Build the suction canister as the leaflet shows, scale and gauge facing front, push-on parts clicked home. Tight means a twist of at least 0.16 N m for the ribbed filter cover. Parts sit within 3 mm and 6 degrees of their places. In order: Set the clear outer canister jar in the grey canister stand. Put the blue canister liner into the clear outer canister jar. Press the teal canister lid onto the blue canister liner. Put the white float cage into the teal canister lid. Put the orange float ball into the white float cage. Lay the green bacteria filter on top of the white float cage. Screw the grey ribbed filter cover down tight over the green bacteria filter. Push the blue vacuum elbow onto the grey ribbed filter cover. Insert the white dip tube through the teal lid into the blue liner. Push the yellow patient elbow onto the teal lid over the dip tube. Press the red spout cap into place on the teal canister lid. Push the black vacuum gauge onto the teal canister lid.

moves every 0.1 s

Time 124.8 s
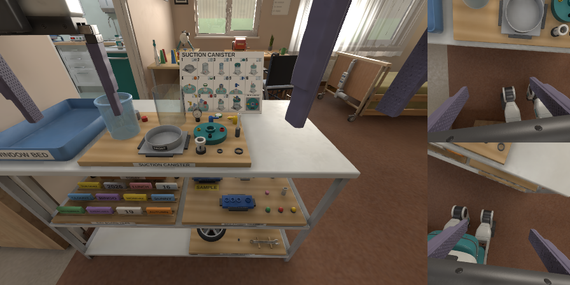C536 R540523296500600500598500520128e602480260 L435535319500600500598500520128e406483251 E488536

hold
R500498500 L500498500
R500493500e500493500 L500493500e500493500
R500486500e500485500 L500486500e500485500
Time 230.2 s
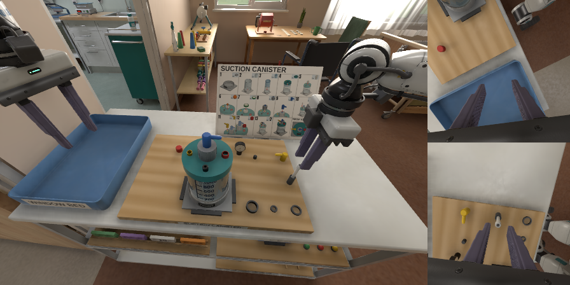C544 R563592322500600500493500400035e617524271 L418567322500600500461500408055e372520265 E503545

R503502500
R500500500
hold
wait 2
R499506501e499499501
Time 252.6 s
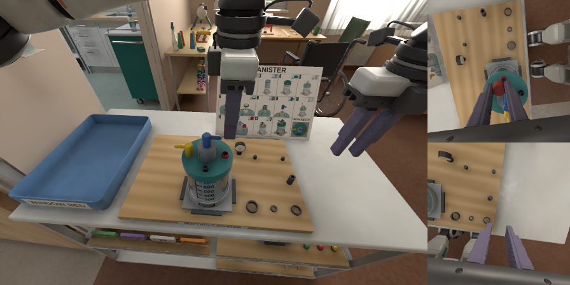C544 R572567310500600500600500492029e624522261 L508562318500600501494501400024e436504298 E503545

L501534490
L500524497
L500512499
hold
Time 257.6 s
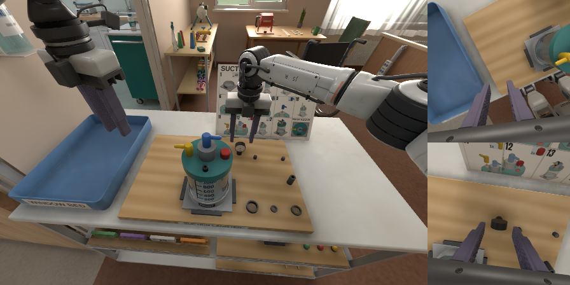C544 R524602355500600500600500492057e572534298 L438564324501600501595500468034e382510275 E503545

L447508495499480501500e474515473
L456507496500485501500e480513477
L469505497500491501500e487509484
L483503498500495501500
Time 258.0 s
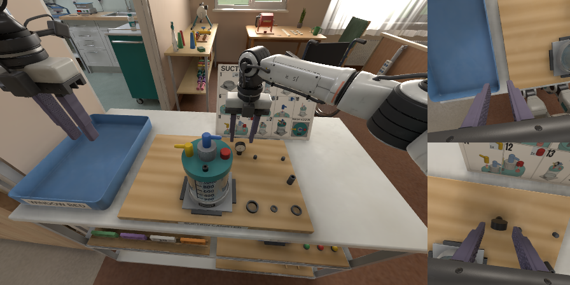C544 R524602355500600500600500492057e572534298 L419567322500600500600500491034e373515265 E503545

R500500500500501500500 L493501500
hold
hold
hold
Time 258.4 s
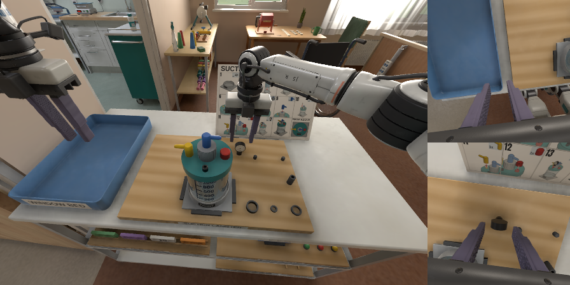C544 R523602355500600500600500491057e572534298 L417567322500600501600500493034e372516264 E503545

R500507500500499500500
R501515501
R501519501
R500519500
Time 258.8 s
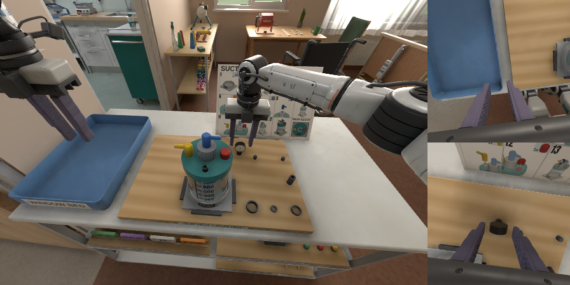C544 R524608356500600500600500492057e572536298 L417567322500600501600501493034e372516264 E503545

R499517499
R500514500
R500508500
R500503500
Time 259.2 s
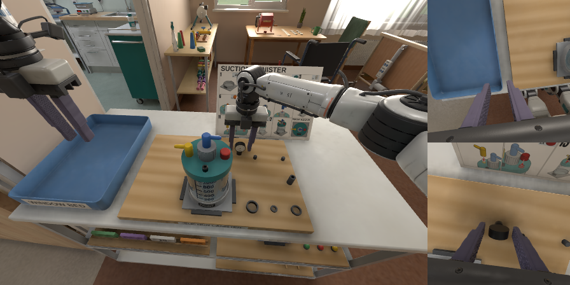C544 R524613355500600500600500492057e572539298 L417567322500600501600500493034e373516264 E503545

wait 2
R500500500500499500460
R500500500500499500460
R500500500500500500460
hold
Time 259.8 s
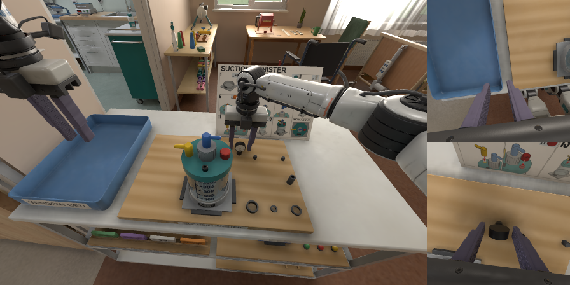C544 R524613355500600500600500493057e572539298 L417567322500600501600500493034e372516264 E503545

hold
R500500500500500500460
hold
hold
R500494500
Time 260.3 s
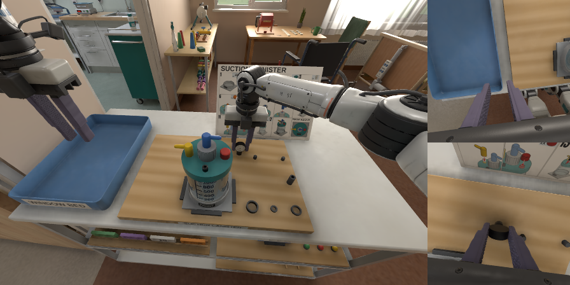C544 R524613355500600500600500493038e572539298 L417567322500600501600501493034e372516264 E503545

R500485500
R500472500
R500460498
R498450494
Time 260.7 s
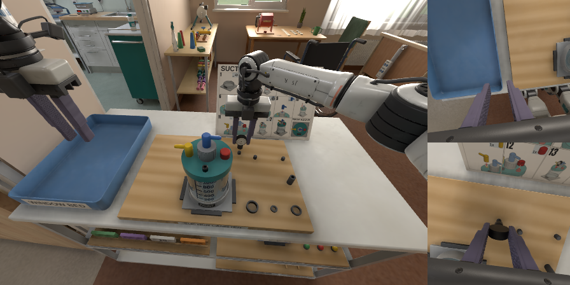C544 R524602355500600500600500493038e573534298 L417567322500600501600500493034e372516264 E503545

R496445487
R494446477
R492451468499500500500
R490456461
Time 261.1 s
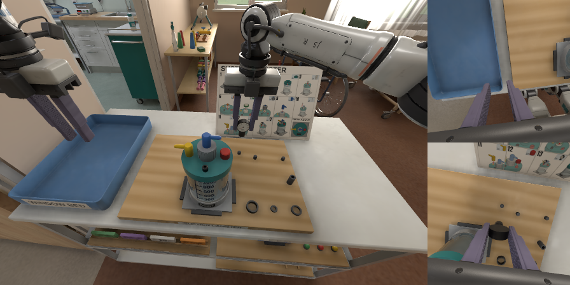C544 R521579346500600501600500493038e577522296 L417567322500600500600500493034e373516264 E503545

R488460457e510477492
R487463454e509477491
R486464452e505470489
R485465453e502468488
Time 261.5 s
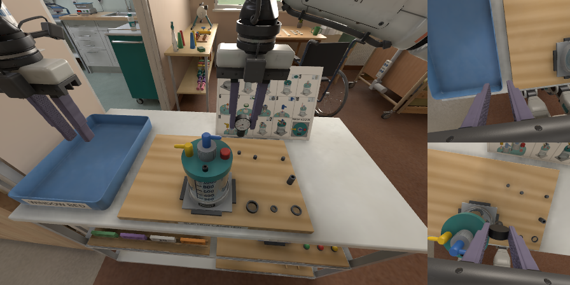C544 R516562326500600501600500493038e581511292 L417567322500600500600500493034e372516264 E503545

R482466453e497472489
R474471458e486469489
R462479466e473473493
R459498477e469488501
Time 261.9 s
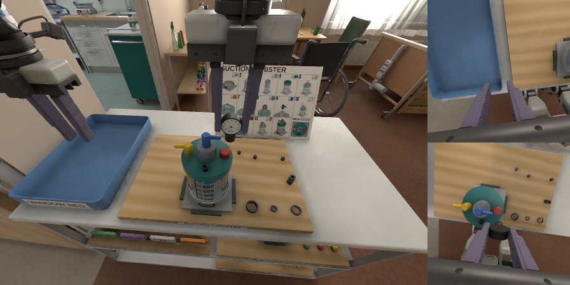C544 R504549309500600500600500493038e574498288 L417567322499600500600501493034e372516264 E503545

R467524488e477505507
R480536496e489513509
R491530499e497512507
R497518500
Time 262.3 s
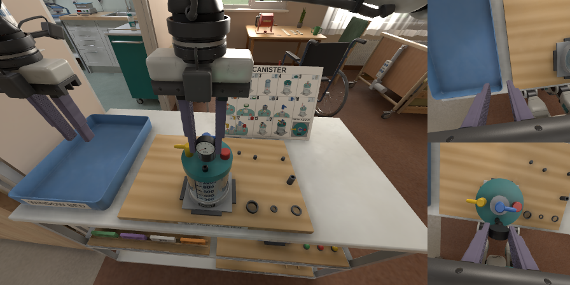C544 R494561305500600500600500493038e568501290 L417567322500600501600501493034e372516264 E503545

hold
hold
R501500500
hold
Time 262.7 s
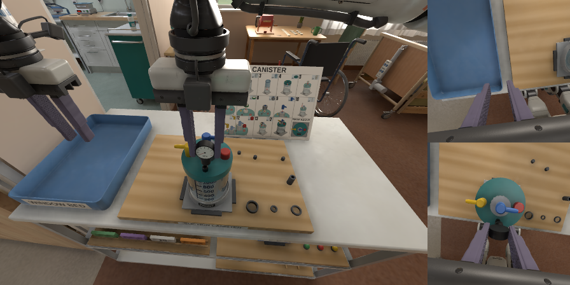C544 R494562305500600500600500493038e568502291 L417567322500600501600501493034e373516264 E503545

R500500500
R499503500
R498509501501499500500
R498512501
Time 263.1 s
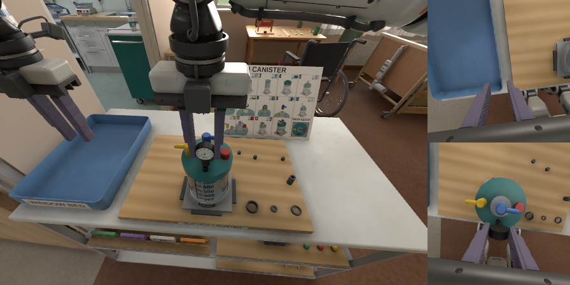C544 R494564305500600500600500493038e568503291 L417567322500600501600500493034e372516264 E503545

R499511500
R499510500
R500509500
R500508500
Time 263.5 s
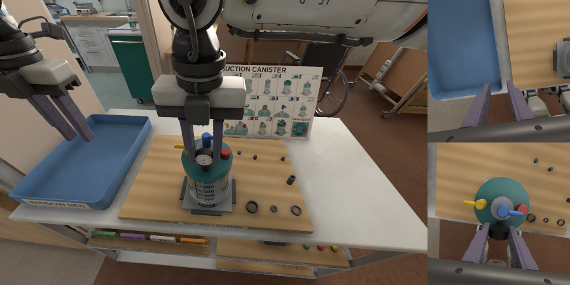C544 R494569305500600501600500494038e568505292 L417567322500600501600500493034e372516264 E503545

R500508500
R500508500
R500511500
R500515501
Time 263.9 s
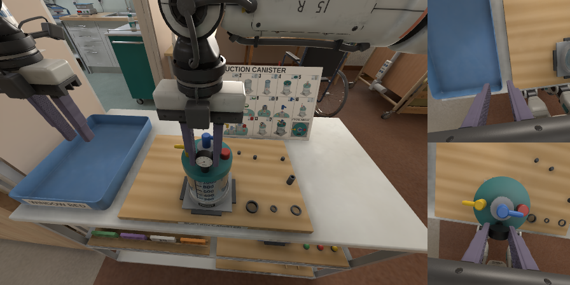C544 R494570306500600501600500494038e568506293 L417567322500600501600501493034e372516264 E503545

R500518501
R500519501 L500501501
hold
R500517501
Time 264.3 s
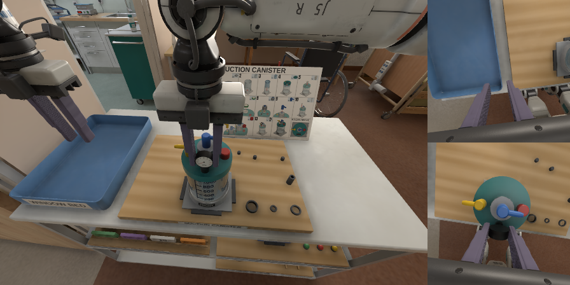C544 R493570306500600501600500493038e568506293 L417567322499600501600501493034e372516264 E503545

R500512501
R500507501
R501502500
R501500500
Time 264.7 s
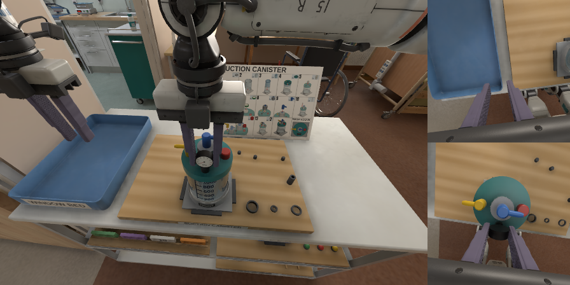C544 R494570305500600501600500494038e568506292 L417567322500600501600500493034e373516264 E503545

hold
R501500499
hold
hold
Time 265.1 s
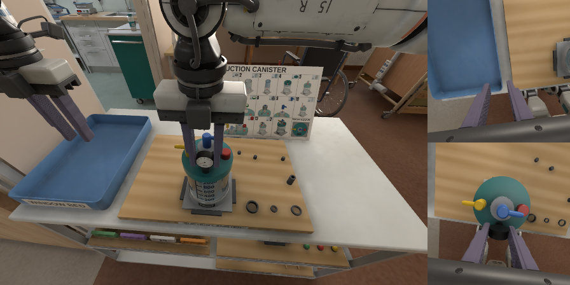C544 R494570305500600501600500494038e568506292 L417567322500600501600500493034e372516264 E503545

hold
hold
R500500500500501500537
hold
hold
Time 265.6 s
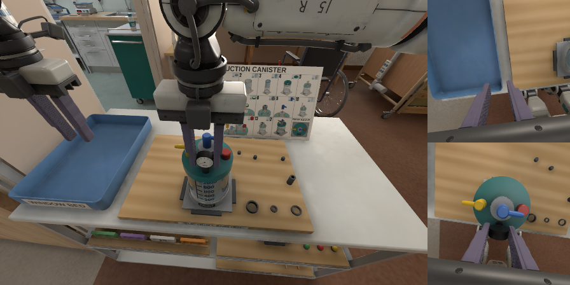C544 R494570305500600501600500493039e568506292 L417567322500600501600501493034e373516264 E503545

hold
hold
hold
R500495500
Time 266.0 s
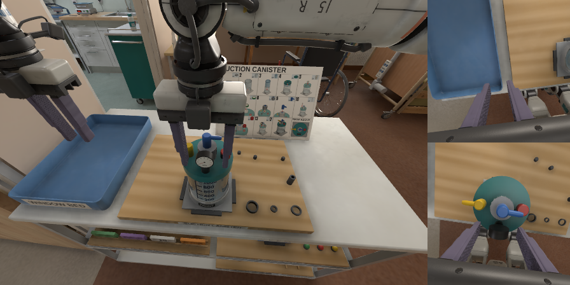C544 R494570305500600501600500493075e568506292 L417567322500600501600501493034e372516264 E503545

R500486500
R504477500
R511471498e507486492
R524473497e519487490
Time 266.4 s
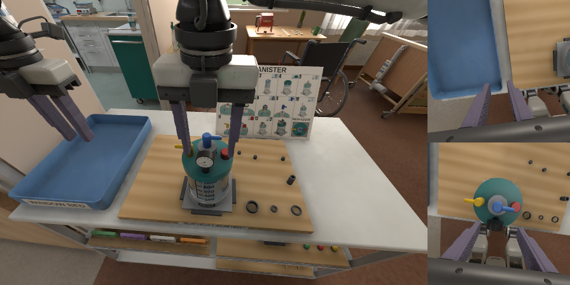C544 R497559305500600501600500493075e570501290 L417567322500600500600500493034e373516264 E503545

R541479494e536493488
R552485493e547499485
R556488493e549502482
R554490492e545504480
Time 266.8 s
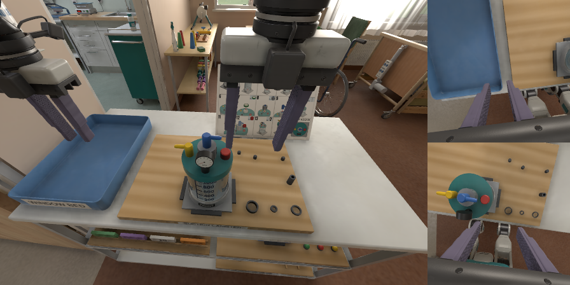C544 R519553302499600501600501493075e589500284 L417567322500600501600500493034e372516264 E503545

R550492492e540506480
R541494494e531506482
R529495496
R516497498
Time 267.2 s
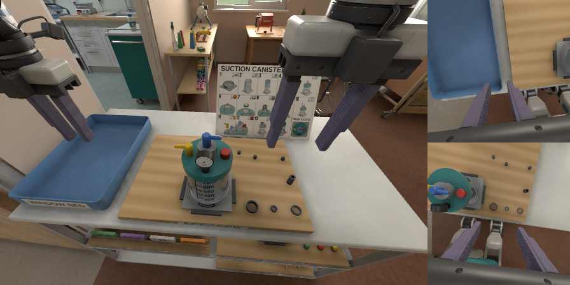C544 R535550299499600501600501493075e604503276 L417567322500600501600500493034e372516264 E503545

R506499499
hold
hold
hold
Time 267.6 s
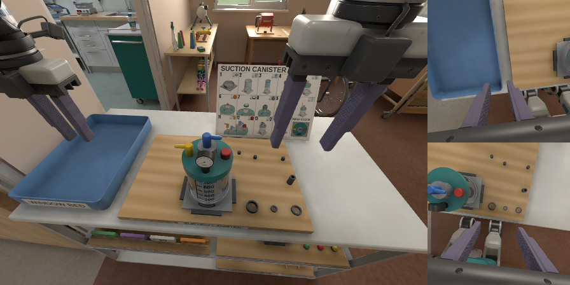C544 R536550299500600501600500493075e605503275 L417567322500600501600500493034e372516264 E503545

hold
hold
hold
hold
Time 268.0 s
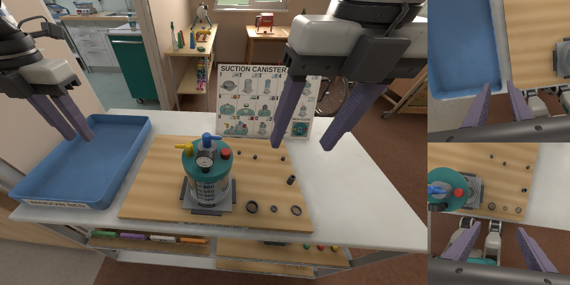C544 R536550299500600501600500493075e604503275 L417567322500600501600501493034e372516264 E503545

done
